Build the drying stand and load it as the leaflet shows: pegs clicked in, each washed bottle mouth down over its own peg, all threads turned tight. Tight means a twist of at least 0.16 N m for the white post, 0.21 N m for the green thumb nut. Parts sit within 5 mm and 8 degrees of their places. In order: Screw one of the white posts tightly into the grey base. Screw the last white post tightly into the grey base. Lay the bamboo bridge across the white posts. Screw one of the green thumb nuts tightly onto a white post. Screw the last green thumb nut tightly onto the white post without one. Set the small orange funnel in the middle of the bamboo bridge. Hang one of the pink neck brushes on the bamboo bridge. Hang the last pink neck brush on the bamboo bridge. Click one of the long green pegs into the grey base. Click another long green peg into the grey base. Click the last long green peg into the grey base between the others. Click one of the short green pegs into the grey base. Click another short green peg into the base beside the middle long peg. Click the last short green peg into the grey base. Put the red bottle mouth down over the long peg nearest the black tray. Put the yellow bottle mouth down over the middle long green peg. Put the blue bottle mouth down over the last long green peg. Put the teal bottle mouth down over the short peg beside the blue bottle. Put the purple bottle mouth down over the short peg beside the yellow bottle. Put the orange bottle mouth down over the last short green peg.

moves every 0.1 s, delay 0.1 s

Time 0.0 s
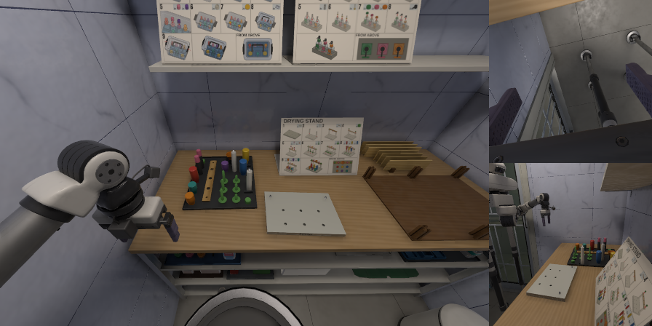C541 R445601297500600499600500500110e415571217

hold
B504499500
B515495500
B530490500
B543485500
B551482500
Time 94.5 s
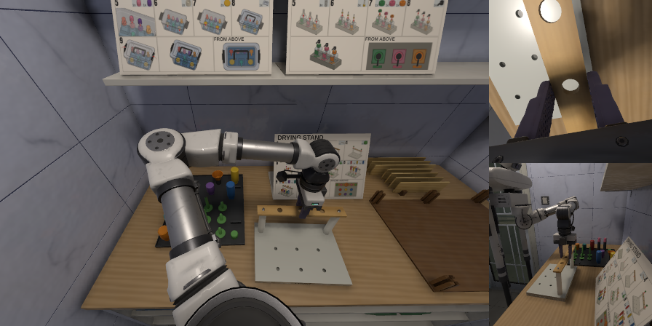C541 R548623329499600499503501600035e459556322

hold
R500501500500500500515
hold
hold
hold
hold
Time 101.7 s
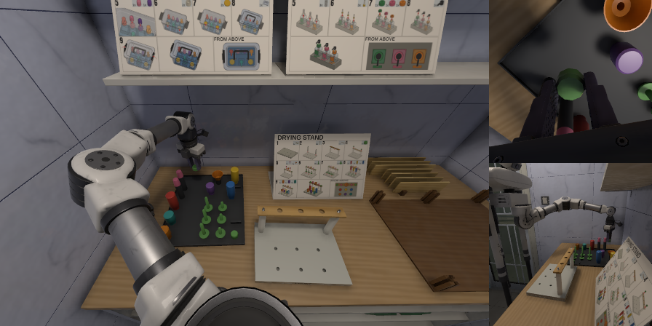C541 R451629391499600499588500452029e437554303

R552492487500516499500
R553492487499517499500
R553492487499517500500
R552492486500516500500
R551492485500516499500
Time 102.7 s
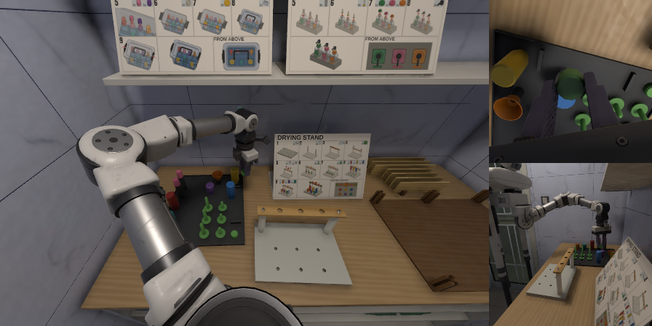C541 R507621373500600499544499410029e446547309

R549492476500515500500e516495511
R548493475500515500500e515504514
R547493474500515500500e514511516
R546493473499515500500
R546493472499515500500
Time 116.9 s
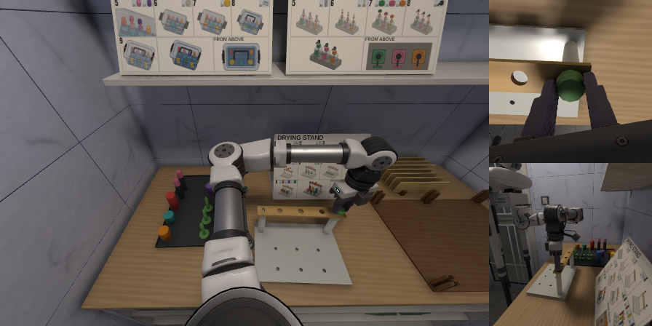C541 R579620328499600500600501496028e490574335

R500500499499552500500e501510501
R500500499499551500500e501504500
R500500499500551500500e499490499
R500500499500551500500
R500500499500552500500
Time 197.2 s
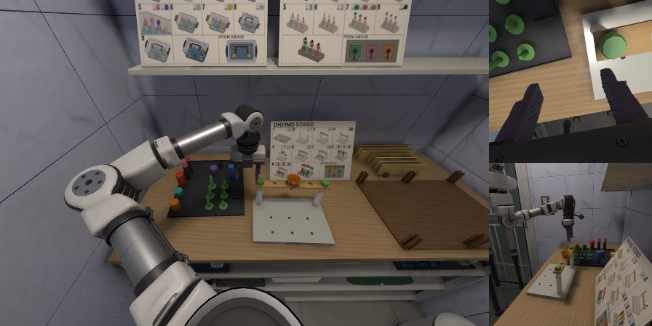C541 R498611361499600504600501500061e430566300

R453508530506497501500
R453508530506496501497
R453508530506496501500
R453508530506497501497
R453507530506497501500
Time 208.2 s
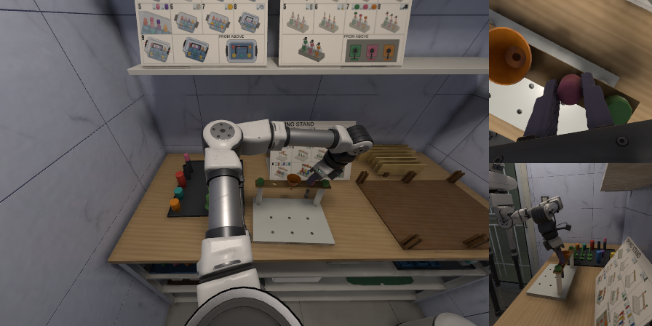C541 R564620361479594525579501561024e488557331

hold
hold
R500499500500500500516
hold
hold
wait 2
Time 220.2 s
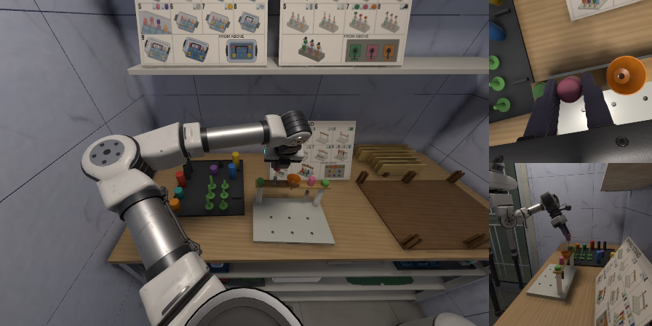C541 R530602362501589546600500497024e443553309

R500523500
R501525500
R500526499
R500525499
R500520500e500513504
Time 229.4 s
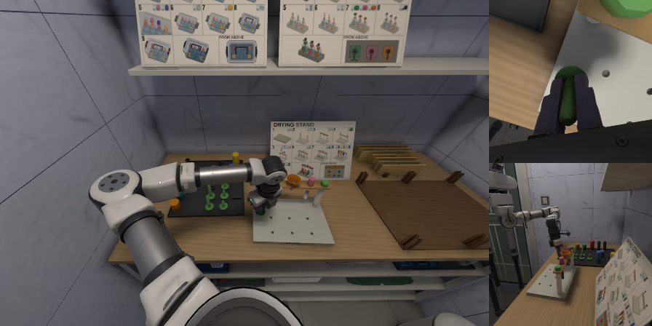C541 R521639341492599513586501552011e441573313

R556502500500508499500
R555502504500508499500e546506530
R554502506500508500500e548506527
R553504507500508500500e548505523
R547507507501507500500e545507518
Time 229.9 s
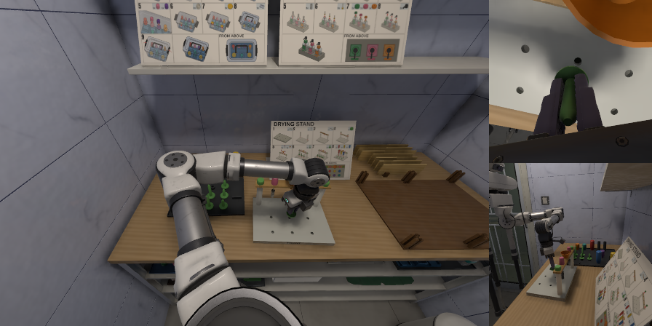C541 R551640341493599513592501538011e468574329

R538511506501505500500e534507512
R523514504500503499500e521507507
R510514502500502499500e509508502
R503508501
hold
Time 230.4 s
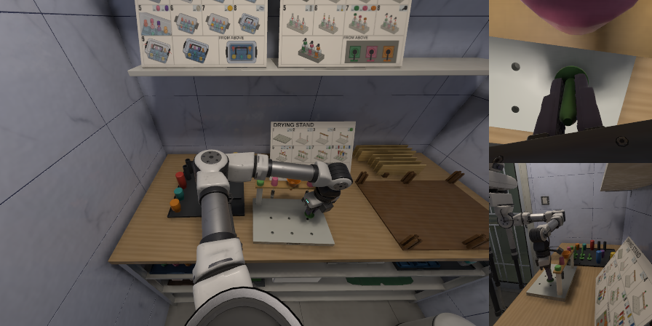C541 R566646344495599514595501531011e479577333

hold
hold
hold
R500503499
R500505499
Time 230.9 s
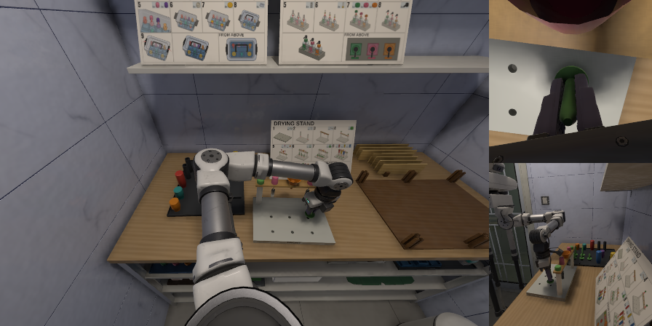C541 R566645344495599514595501531011e479577333

R499505499
R499505499
R500506500
R500506500
R500505500
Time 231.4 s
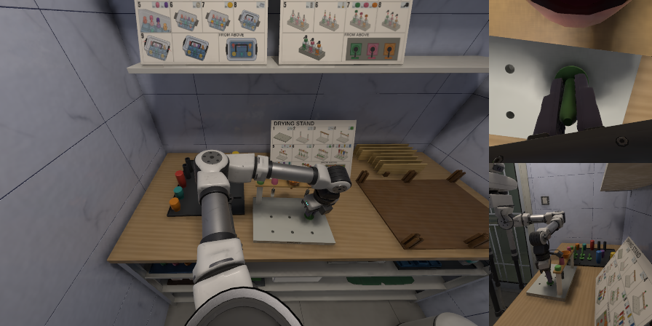C541 R565648343495599514595501531011e479579333

R500505500
R500506500
R500506499
R500507499
R500508499
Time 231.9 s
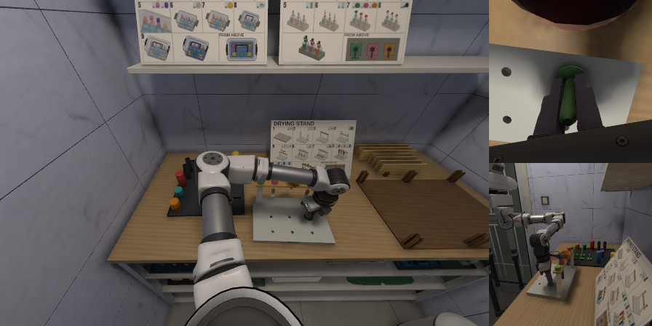C541 R566650343495599515595500531011e479579333

R500510500
R500510500
hold
hold
R500503499
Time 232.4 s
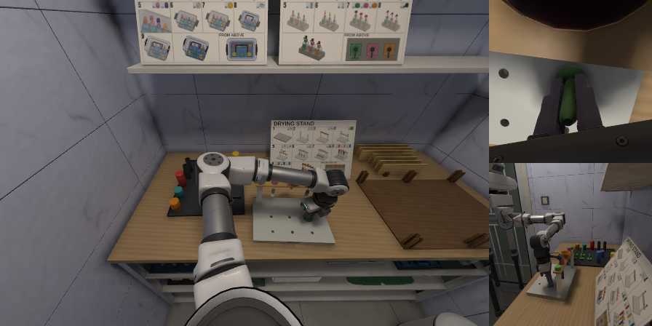C541 R566652344495599514595500531011e479580333

R500499499
hold
hold
R500499499500500500514
hold
hold
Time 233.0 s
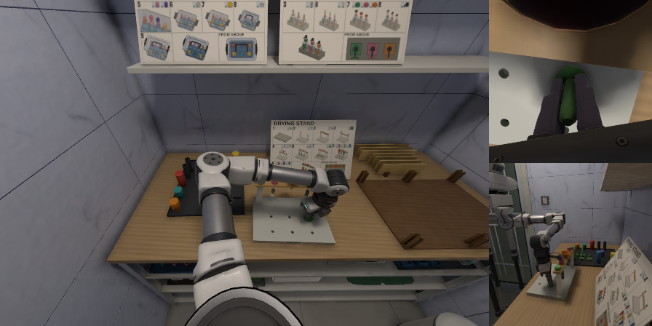C541 R565652343495599514595500531014e479580333

R500499500
hold
hold
R500489500
R500477500
R500464500
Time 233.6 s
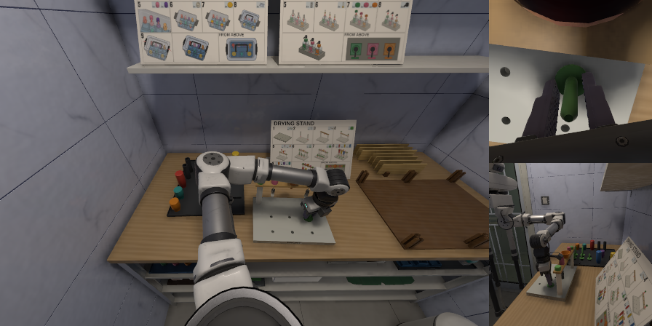C541 R565648343495599514595500531025e479577333

R499455500
R496450500
R492450500e493479495
R480456500500499501500
R468464500500498500503
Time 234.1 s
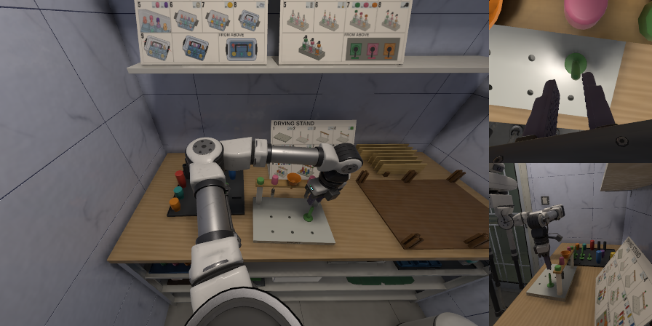C541 R563623343495599515595500531025e474565330

R457475500500497500500
R451486500499497500500
R448494501499497500500
R447497502500497501500
R447500504500497501500
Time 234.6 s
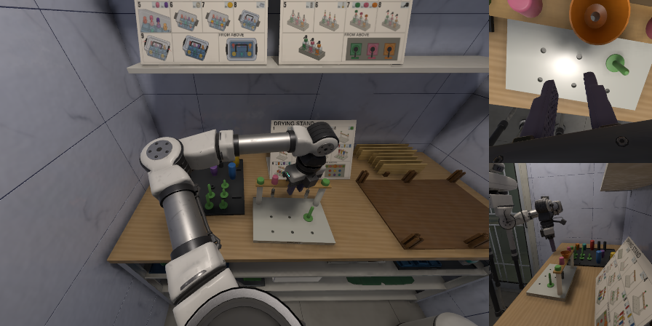C541 R538613344495599514593500536028e450562318

R448502506499497500500
R449504510499497500500
R449506513500497501500
R450509515500497501500e473513472
R451511517500497500500
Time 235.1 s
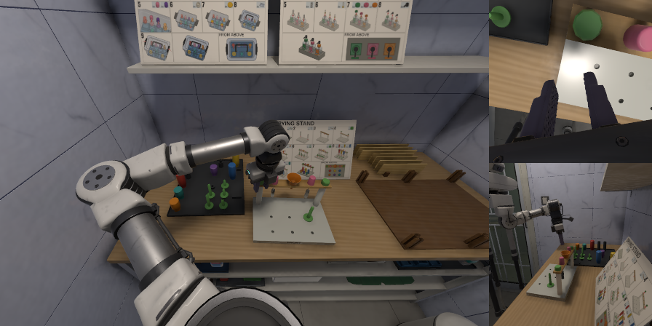C541 R509615349494599513591500541028e431568301

R453513520500497500500
R454514522500497501500
R455515523500497501500
R456516524
R457516525500498500500
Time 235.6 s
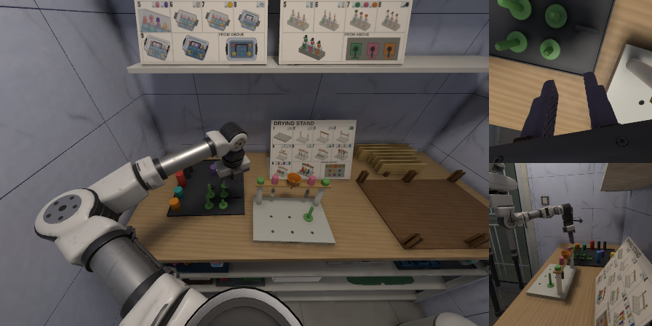C541 R484623360493599512589500546028e422574291

R459516524500497500500
R464515521
R470512518501498501500
R478509514
R486506509
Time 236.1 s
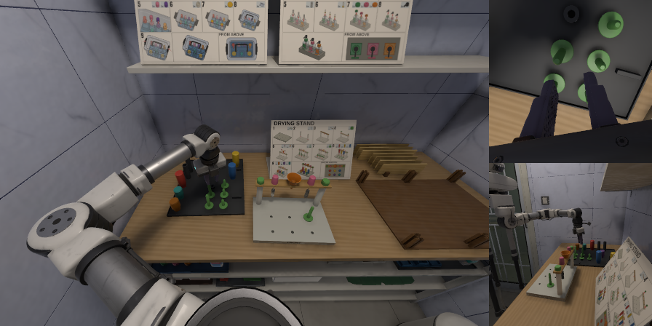C541 R465630372493599512587500550028e421577288

R493503504500499500500
hold
R500500500
hold
R500501500
R500509500e499509499
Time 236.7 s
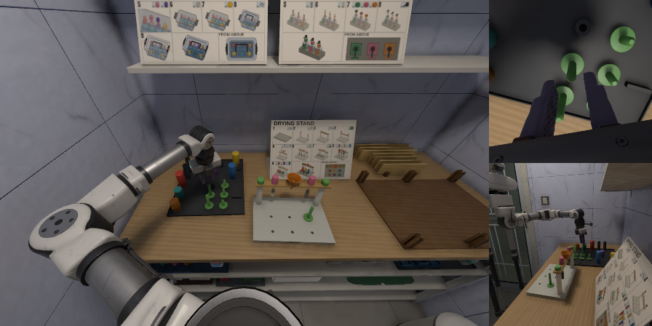C541 R462632373493599512586500550028e421578288

R500518500
R500526500
R500531501
R499531500
R500528500
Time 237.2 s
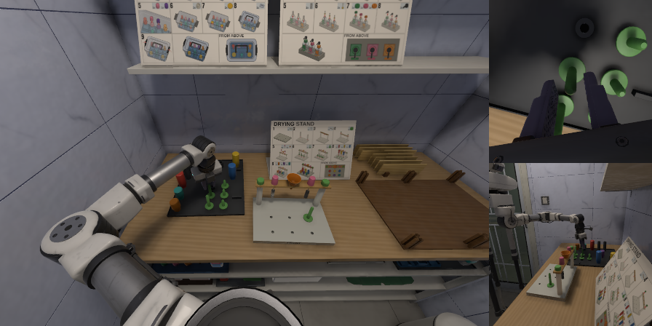C541 R462645374493599512586500550028e421586288

R500522500
R500515500
R500507500
R500502500
hold
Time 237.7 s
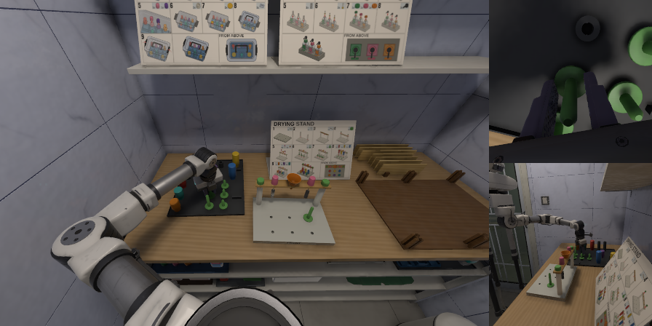C541 R462653373493599512586500550028e421589288

R500500500500501500472
hold
hold
hold
hold
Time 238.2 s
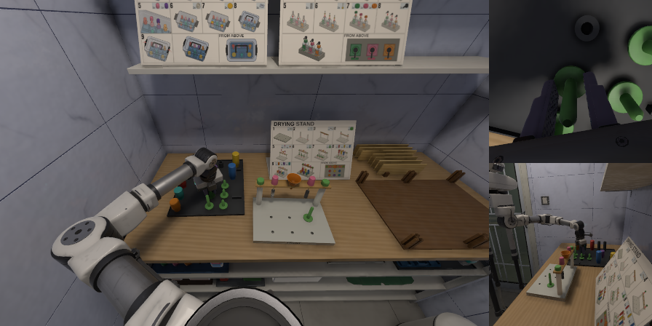C541 R462653374493599512587500550014e421589288

hold
hold
hold
R500490500
R501479499
R507468494500502500500
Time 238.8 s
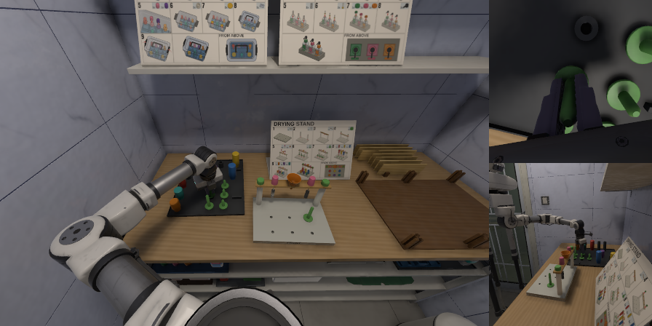C541 R462649373493599512587500550012e421587288

R515464487500504500500e497486496
R525471478500507500500
R534481471499510500500
R537485469499512500500
R538487468499512499500
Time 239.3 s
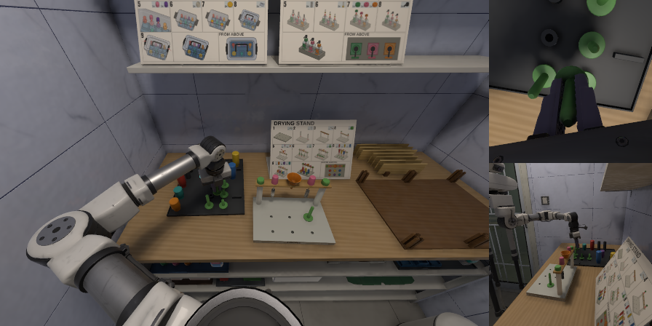C541 R476634361494599513593501536012e420580286

R540489469499512499500
R542491472499513500500
R545495476499514500500
R547500480500515500500e513504523
R548506486500516500500e517505528
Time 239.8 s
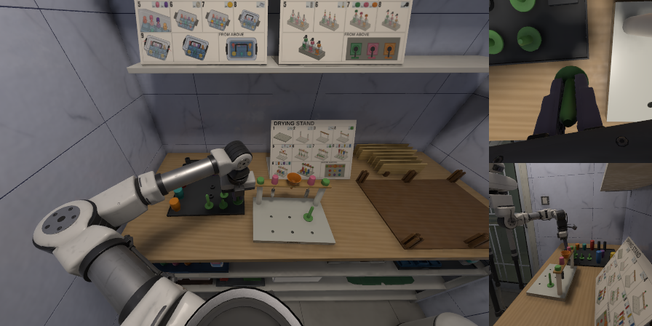C541 R500631347497599514599501511012e423578293

R548511492500515499500e521506531
R547515497500515499500
R545519499500515500500
R537521500500512500500
R528521501501509500500
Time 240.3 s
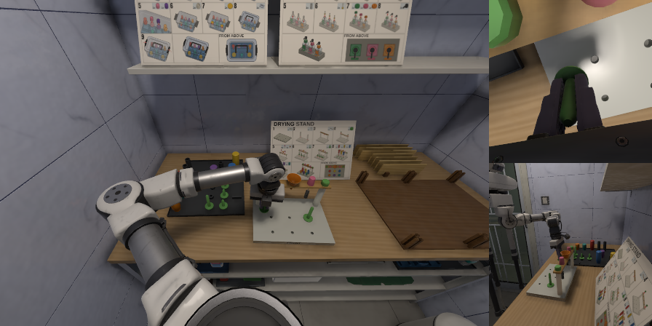C541 R524640344501599513599501484012e437582309

R516518501501505500500
R507514500501502499500
R502508500500501499500
hold
hold
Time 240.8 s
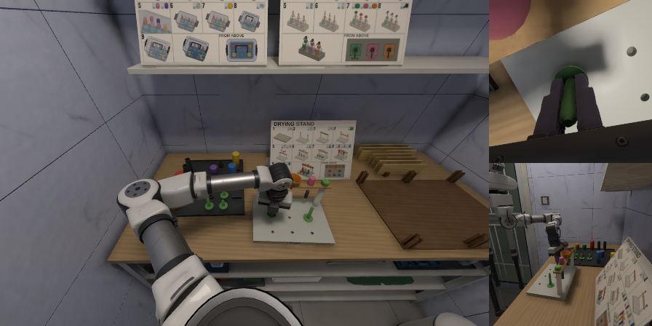C541 R528646345503599514598500479012e440585312

hold
R500501500
R500503500
R501505500
R501506500
R500506500
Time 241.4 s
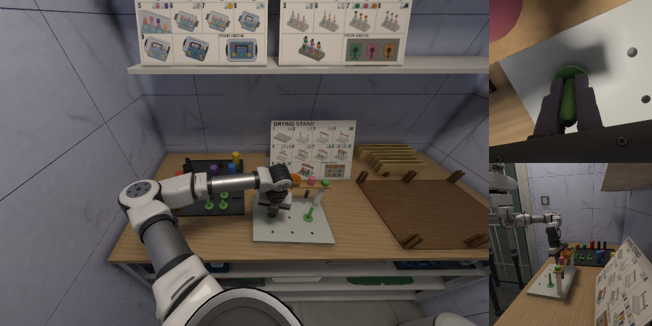C541 R528648345502599514598501479012e440586312

R500506501
R500505501
R500505500
R500505500
R500506500
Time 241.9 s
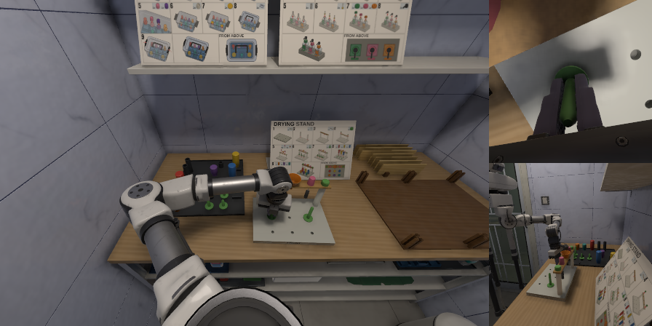C541 R529650345503599514598500479012e440587312

R500507500e501507500
R500508500
R500509500
R500510500
R500510500
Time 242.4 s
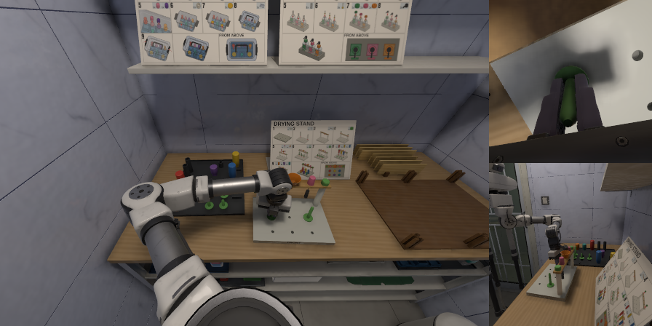C541 R529652345503599515598501479012e440588312

hold
hold
R500503500
R500500500
R500499500
hold
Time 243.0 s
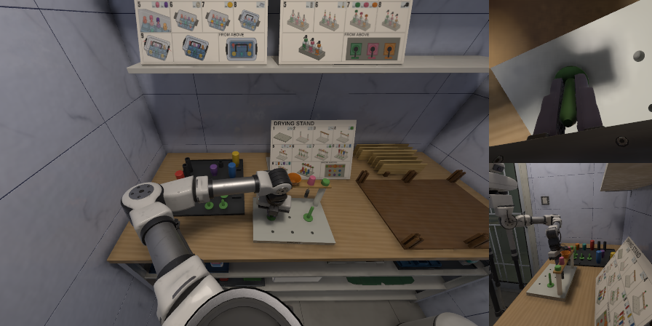C541 R528652345503599514598500479012e440588312

hold
R500499500500500500514
hold
hold
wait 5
R500489500
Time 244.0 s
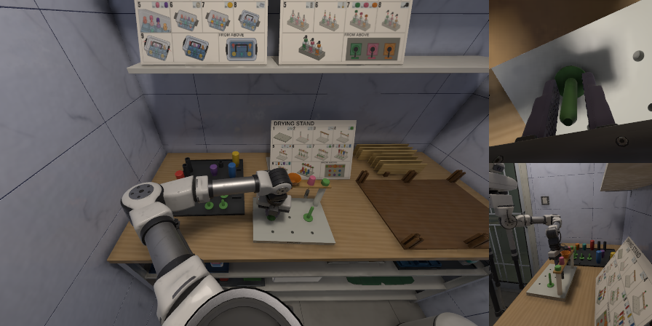C541 R529652345503599514598500479026e440588312

R500477500
R500464500
R498454499
R490451497501497500500e494477493
R481453495501495500503e487481486
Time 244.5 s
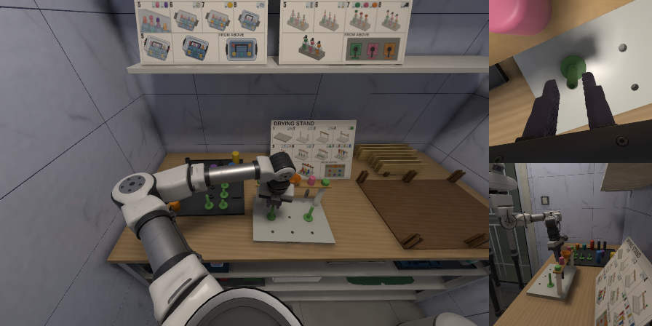C541 R527631344502599515598501481026e438577311

R469461493501492500500
R459471491501490501500
R452483492501488501500
R448492497502487500500
R447501504502487500500
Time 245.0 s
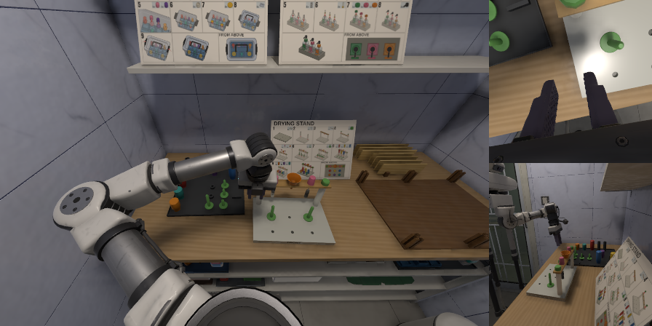C541 R504617341499598518600501500029e424572293

R448507510502488501500
R450512516502488501500
R452515520502488501500e489513476
R454517522502489500500e493515482
R457518524502490500500
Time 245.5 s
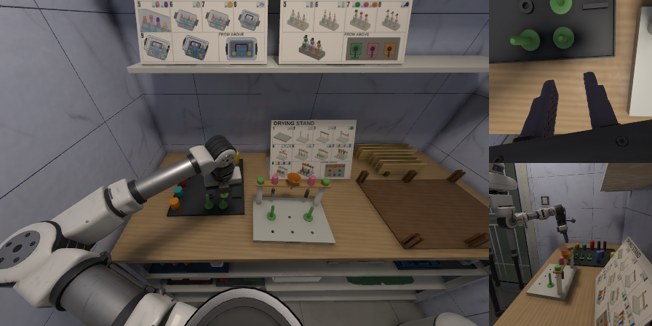C541 R478624350494598520597501522029e416578277

R463517522502491500500
R470515519502493501500
R479511514502495501500
R486507509501497500500
R493503505501498500500
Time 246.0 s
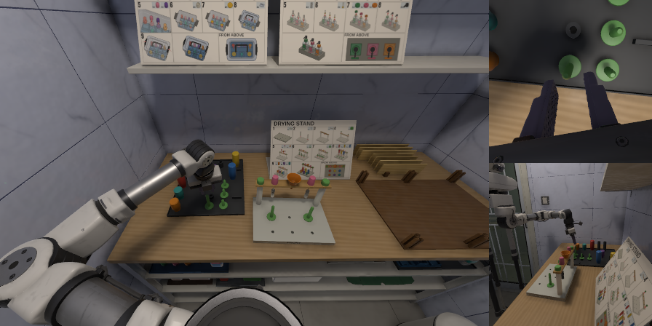C541 R463631359492597522594500534029e414582273

R497501502
hold
hold
R501509500
R501519500
R500527500
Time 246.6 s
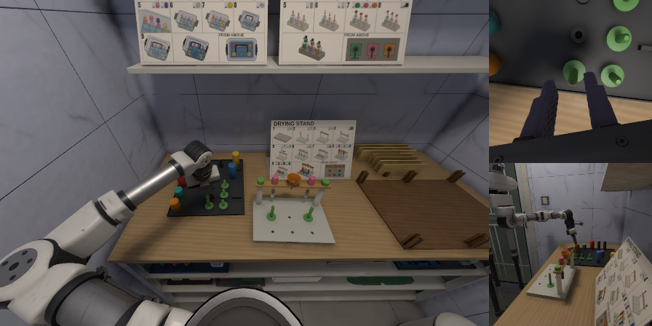C541 R462634359491597522594500535029e414584273

R500530500e501519499
R500530500
R500529500
R500522500
R500515500
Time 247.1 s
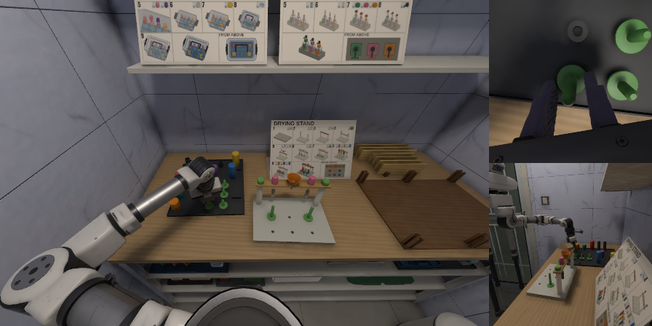C541 R462650359491597522594500535029e415592273

R500508500
hold
hold
R500499500500500500471
hold
R500500500
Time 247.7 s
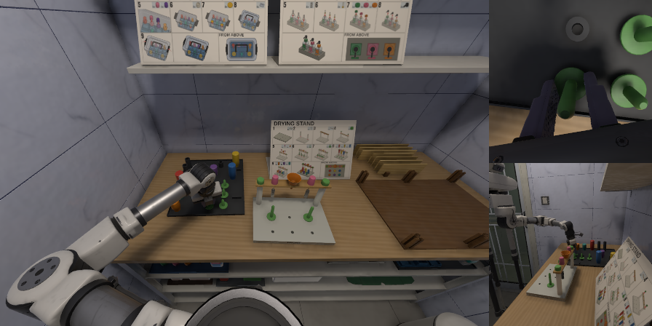C541 R462652359491597523594500535028e415593273

hold
hold
hold
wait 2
R500490500
R502479499
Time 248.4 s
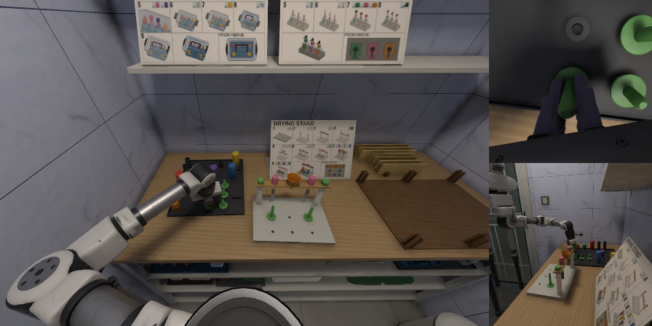C541 R462652359491597522594500535011e415592272

R512471494500502500500
R525470490500504500500
R536475485499505500500e504491513
R544482482499506500500
R547486481500507499500
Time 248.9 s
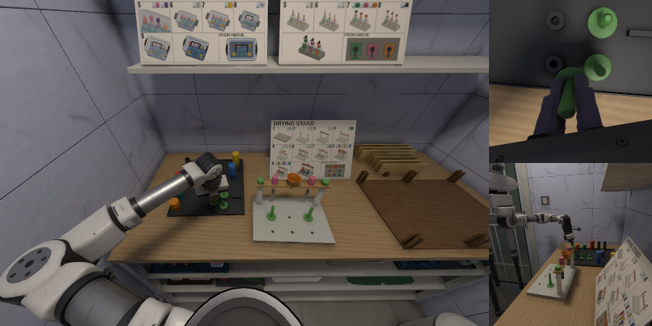C541 R475638354493597523596501529011e416586277

R547486481500507499500
R547486481500507500500
R547486481500507500500e514494529
R547486481499507500500
R547486482499507500500
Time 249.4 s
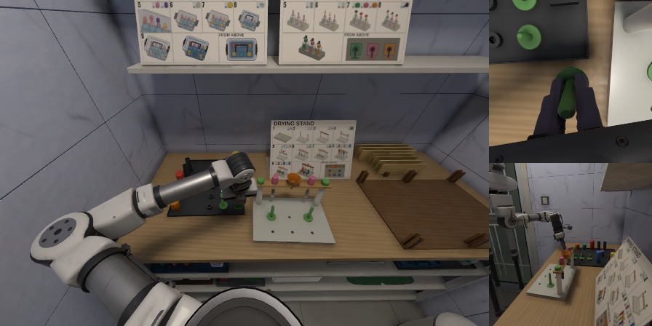C541 R500630343496597524599501516011e423581292

R548487483500507499500
R549488485500507499500
R550490489500506500500
R551493494500506500500e540492540
R549501505500506499500e542500536
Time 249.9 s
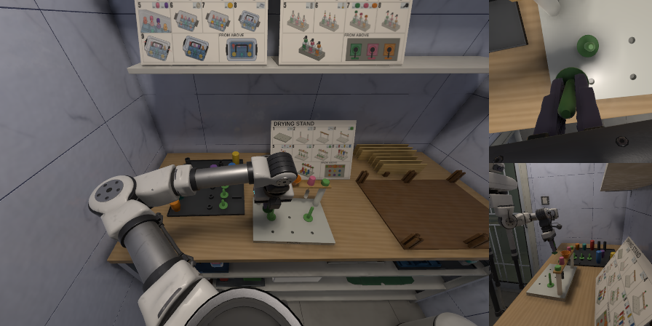C541 R527624336498597524600501504011e441575313

R544509515500505499500e539505530
R535523519501503500500
R525535519501502500500
R514537514
R506535507
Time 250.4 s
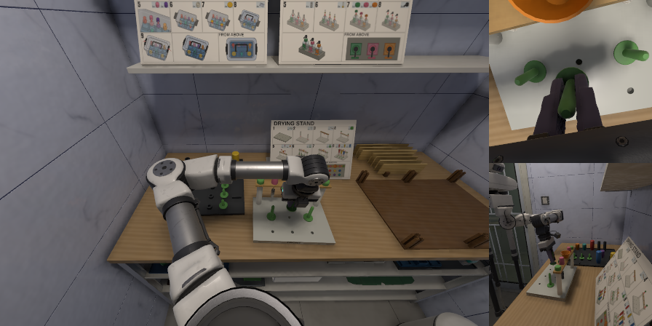C541 R546634343500597524600501497011e456580324

R501527503
R500518501
R500509500
hold
hold
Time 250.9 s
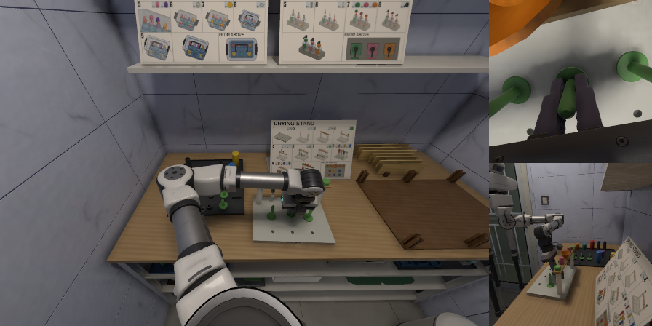C541 R547645344500597525600501497011e457584325

R499500500
hold
hold
R500501500
R500504500
R500506500
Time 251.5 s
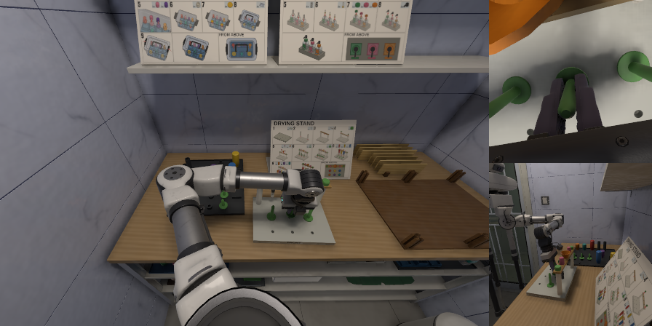C541 R547645344500597525600501497011e457585324

R500506500
R500505500
R500505500
R500505500e498508499
R500505500e498507499
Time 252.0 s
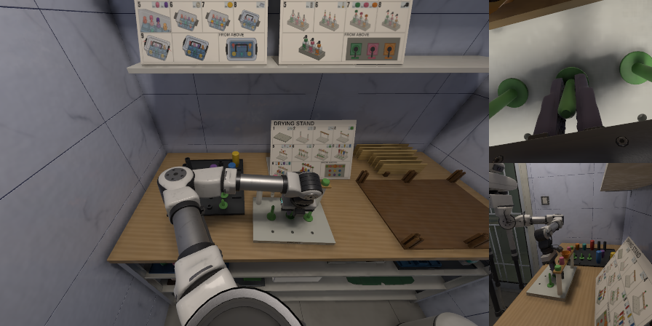C541 R547649344500597525600501497011e457587324

R500505500
R500506500
R500508500
R500508500
R500509500
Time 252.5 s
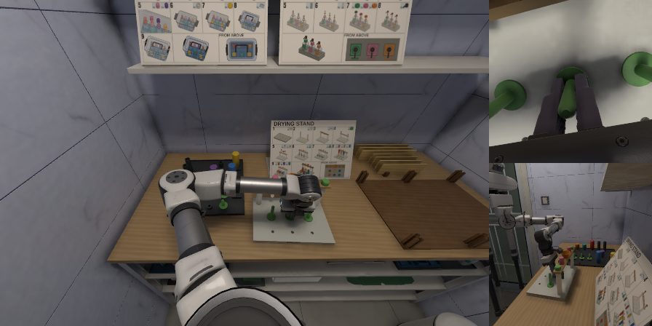C541 R547651345500597525600501497011e457588324

R500511500
hold
hold
R500503500
R500500500
